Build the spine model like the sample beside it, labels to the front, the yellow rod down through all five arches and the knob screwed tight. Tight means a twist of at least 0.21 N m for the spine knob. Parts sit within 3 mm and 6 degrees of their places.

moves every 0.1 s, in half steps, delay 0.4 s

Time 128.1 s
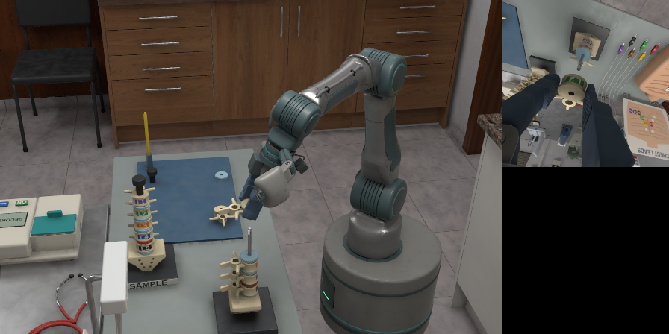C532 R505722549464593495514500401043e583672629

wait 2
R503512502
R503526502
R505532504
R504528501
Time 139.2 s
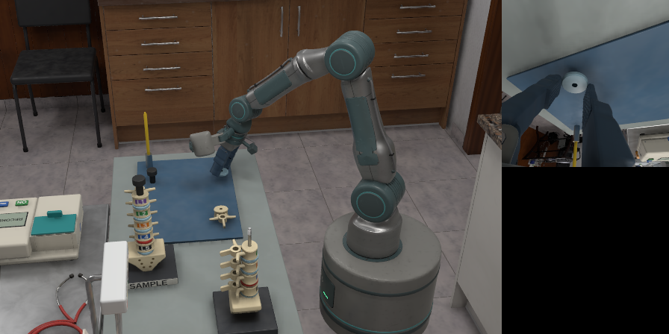C532 R478789700464593507454489412040e571673659

R519454402497476500500
R522454401497476500500
R522456401498476499500
R520454400498476499500
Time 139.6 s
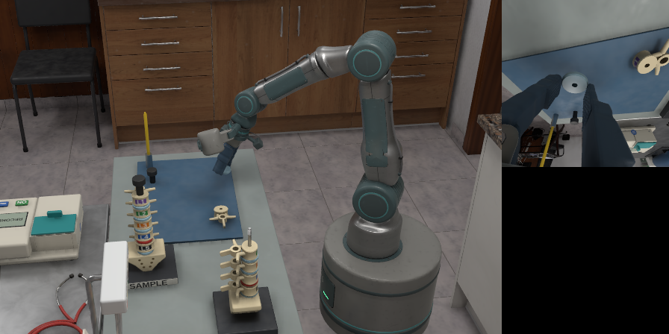C532 R482778682463593502468490406040e583670651

R520454400497476500500
R522454401497476500500
R522454401498476499500
R519454402498476499500
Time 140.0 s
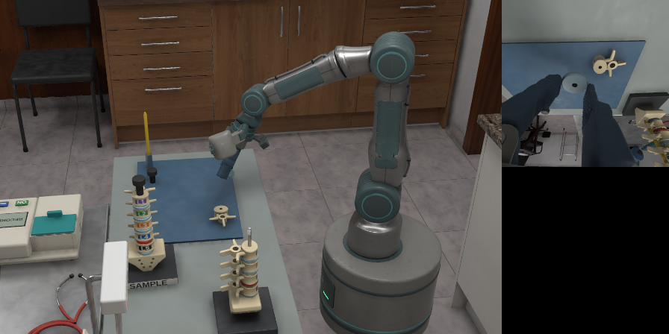C532 R486768661463593496485490402040e595669647

R519454402497474500500
R522454401496474499500
R522454401497476498500
R520454400498476499500
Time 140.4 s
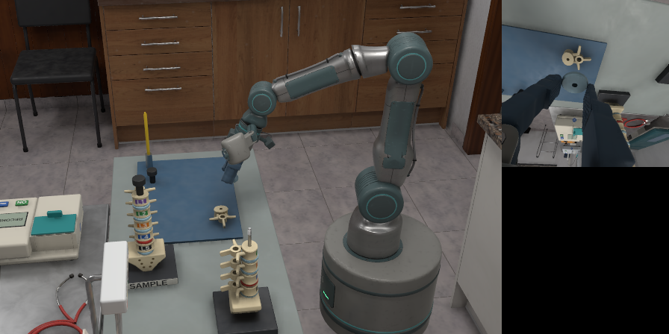C532 R490758639464593490503490401040e604670647

R520454400497476500500
R520454403497476500500
R520454403498476499500
R520454400498476499500
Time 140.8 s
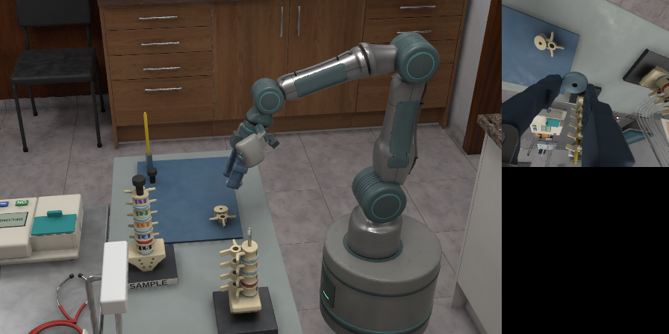C532 R494749618467593483521490403040e606670649

R520454400497476498500
R520454403496474499500
R520454403497474500500
R522454401498476499500
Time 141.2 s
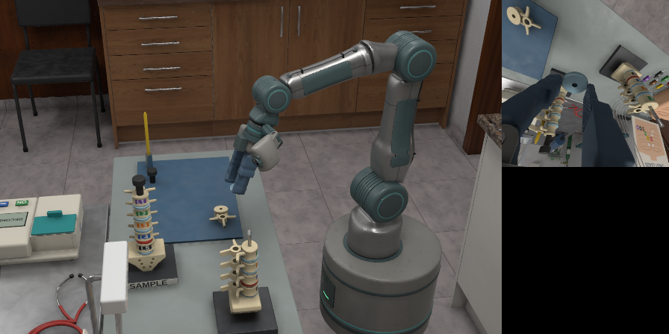C532 R498739597470593478537490408040e603670650

R520456403498476499500
R521458406498476499500
R518464419497480500500
R515478434497484500500
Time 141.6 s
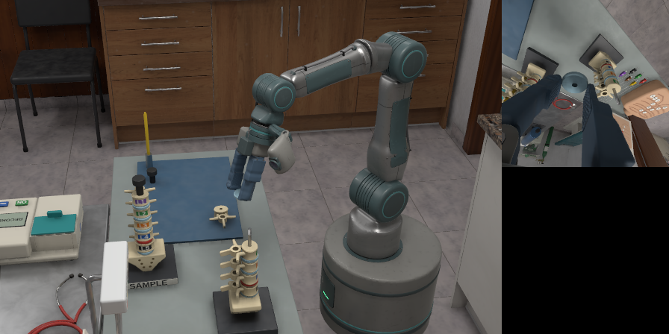C532 R502729576475593473554490416040e596669648

R511496456498488499500
R508510476498494499500
R503510492
R502500501499498502500
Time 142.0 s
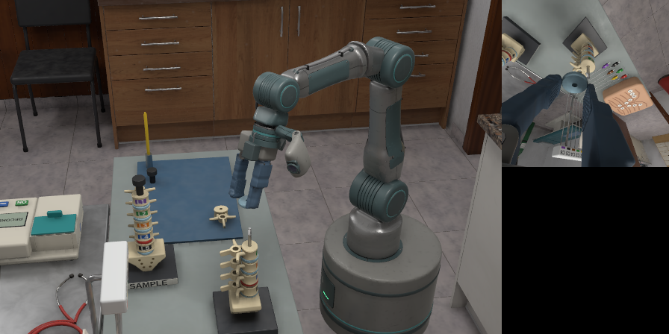C532 R506721556480593469567490426040e588670640

hold
hold
hold
hold
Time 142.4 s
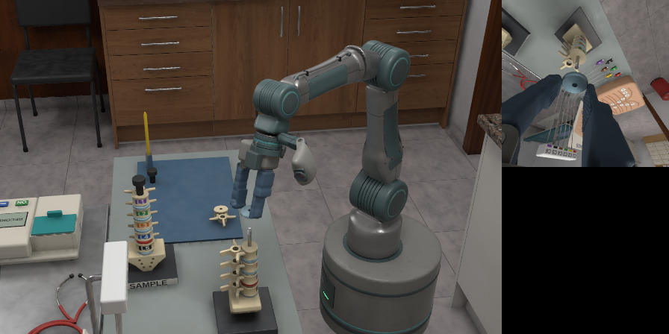C532 R507722549483593467570489430040e586670637

R502498504
R502498507
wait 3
R502512501
R502526501
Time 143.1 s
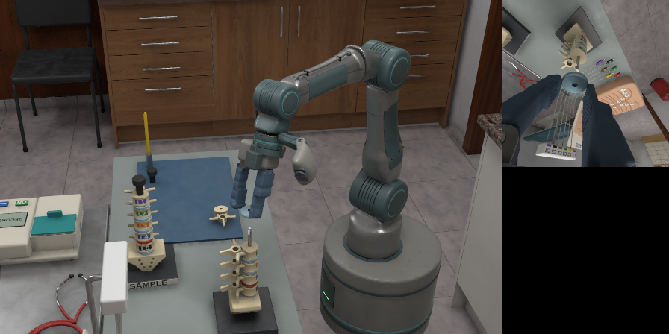C532 R507722549482593467571489431040e586670637

R502532501
R503528502
R503522502
R503516502
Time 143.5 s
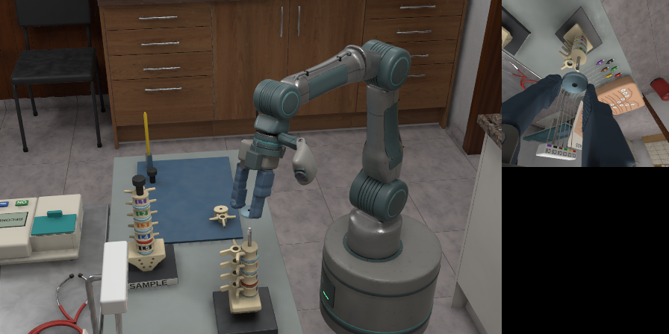C532 R507723549482593467571489431040e586670638

R500508503
hold
hold
hold
